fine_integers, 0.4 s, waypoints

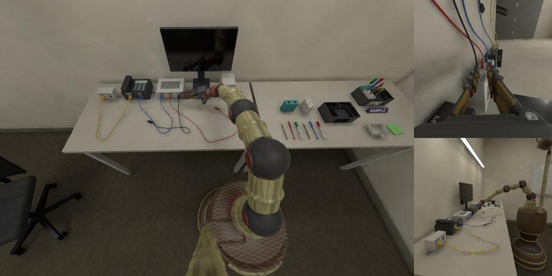R 790 333 75, 14 95 -28, 0 29 96, 20. Base. Camera 45 190 802, 48 -2 -88, -3 -100 0
79024,33288,7488,1299,24265,18077,2019,0,0,0

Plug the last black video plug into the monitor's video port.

74510,38169,10213,-3062,27765,14743,4417,16,10,-2
